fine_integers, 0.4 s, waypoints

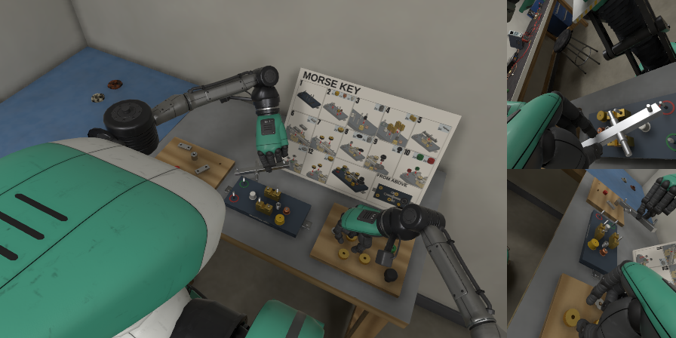R 431 -240 77, 0 0 -100, 23 97 0, 10, tips 16 29 124, 15 65 125, 6 43 74, -10 40 66, -21 39 59. L 528 14 133, 7 -16 -98, 90 43 -1, 0, tips 15 -39 123, 15 -60 126, 7 -45 63, -10 -43 56, -22 -42 51. Base. Camera -45 -220 849, 58 28 -77, 44 -90 1
43102,-23978,7682,3670,31191,-37,1047,1561,2882,12384,1549,6536,12534,614,4322,7413,-1011,4028,6586,-2149,3928,5923,52829,1385,13304,15915,25377,-1521,0,1472,-3870,12305,1546,-6041,12571,684,-4483,6281,-1038,-4275,5586,-2188,-4208,5115,0,0,0

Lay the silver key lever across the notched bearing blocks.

43070,-23975,7705,3670,31186,-30,1060,1543,2863,12385,1537,6500,12491,604,4334,7435,-1016,4034,6508,-2119,3908,5873,49503,-2933,13156,21854,20910,-1970,0,2072,-7470,10305,2646,-1341,9371,680,-4487,6276,-1059,-4307,5559,-2148,-4208,5126,5,18,2
